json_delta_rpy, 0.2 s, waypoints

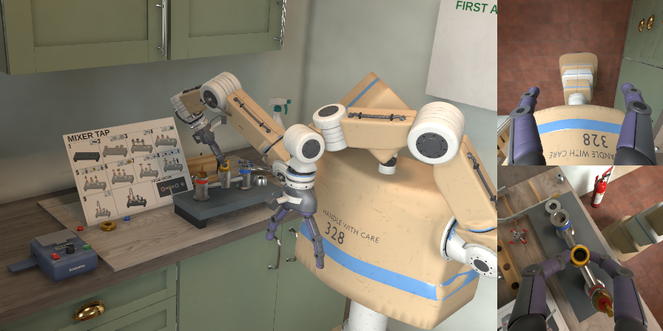R -62 -683 193, -46 30 -84, 54 84 0, 22, tips 0 -20 145, 0 19 146. L 284 -32 273, 0 0 -100, 0 -100 0, 126, tips 0 75 146, 0 -74 147. Base. Camera 1099 684 864, -64 -68 -35, -74 67 6

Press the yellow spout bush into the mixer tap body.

{"right": {"position": {"x": -0.2, "y": 0.0, "z": -0.9}, "rotation": {"roll": 0.0, "pitch": 0.0, "yaw": -0.5}, "grip": 0.06, "thumb": {"thumb_x": 0.0, "thumb_y": 20.6, "thumb_z": -9.0}, "index": {"index_x": 0.0, "index_y": -30.3, "index_z": -14.6}}, "left": {"position": {"x": 0.0, "y": 0.1, "z": 0.0}}, "base": {"forward": -0.2, "left": 0.0, "turn_left": 0.0}}
